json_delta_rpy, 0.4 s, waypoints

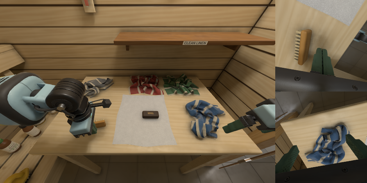R 364 -352 936, 18 -1 -98, 0 100 -1, 110. L 402 183 846, 1 0 -100, -98 -21 -1, 0. Base. Head 0 42. Camera 226 0 1225, 74 0 -67, 0 -100 0

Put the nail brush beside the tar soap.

{"right": {"position": {"x": 0.0, "y": 0.0, "z": -0.1}}, "left": {"position": {"x": 22.5, "y": 3.6, "z": 18.9}, "rotation": {"roll": -0.1, "pitch": 0.5, "yaw": -0.3}, "grip": 0.49}, "head": {"pan": -0.1, "tilt": 0.0}}
